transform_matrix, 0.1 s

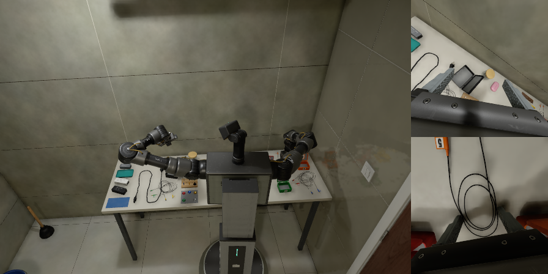R 576 -445 812, 0 0 -100, 17 -99 0, 79. L 410 462 1180, 68 5 -73, 34 -90 26, 110. Base. Camera -1006 103 2318, 79 5 -61, 4 -100 -4
right matrix: 0.985 0.171 0.001 0.576 0.171 -0.985 0.004 -0.445 0.002 -0.004 -1.000 0.812; gripper: 0.079
left matrix: 0.647 0.345 0.680 0.410 0.426 -0.903 0.053 0.462 0.632 0.255 -0.731 1.180; gripper: 0.110
base: 0.000 0.000 0.000

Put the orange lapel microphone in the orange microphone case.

right gripper: 0.069
left matrix: 0.647 0.344 0.680 0.410 0.425 -0.903 0.053 0.462 0.633 0.255 -0.731 1.180
